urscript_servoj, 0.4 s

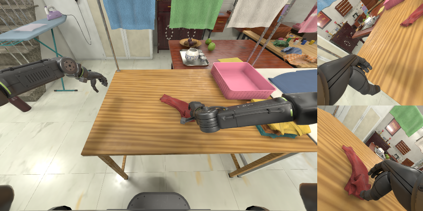R joints 99 48 -124 130 21 -73 109, 494 -163 841, 26 -1 -97, 96 -7 26, 45, tips 13 10 105, 18 69 106, 4 68 105, -10 68 102, -23 70 92. L joints 99 54 -110 74 109 -43 -17, 636 320 892, 0 0 -100, -87 50 0, 46, tips 12 -10 105, 18 -69 105, 3 -69 105, -11 -69 102, -23 -71 92. Torso joints 638. Base. Head 0 48. Camera 133 1 1307, 67 0 -75, 0 -100 0
servoj([1.7266, 0.8388, -2.1720, 2.2669, 0.3583, -1.2687, 1.8996]) # right
rq_move(111) # right
set_thumb([0.013, 0.010, 0.105]) # right
set_index([0.018, 0.069, 0.106]) # right
set_middle([0.004, 0.068, 0.105]) # right
set_ring([-0.010, 0.068, 0.102]) # right
set_little([-0.023, 0.070, 0.092]) # right
servoj([1.7282, 0.9369, -1.9223, 1.2846, 1.9039, -0.7486, -0.2955]) # left
rq_move(109) # left
set_thumb([0.012, -0.010, 0.105]) # left
set_index([0.018, -0.069, 0.105]) # left
set_middle([0.003, -0.069, 0.105]) # left
set_ring([-0.011, -0.069, 0.102]) # left
set_little([-0.023, -0.071, 0.092]) # left
set_torso([0.638])
set_base([0.000, 0.000, 0.0000])
set_head([0.0006, 0.8392])

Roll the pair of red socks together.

servoj([1.7113, 0.8440, -2.1805, 2.2852, 0.3124, -1.2795, 1.9123]) # right
set_thumb([0.012, 0.010, 0.105]) # right
set_ring([-0.011, 0.069, 0.103]) # right
set_little([-0.023, 0.070, 0.091]) # right
set_little([-0.023, -0.071, 0.091]) # left
set_base([0.000, 0.000, -0.0001])
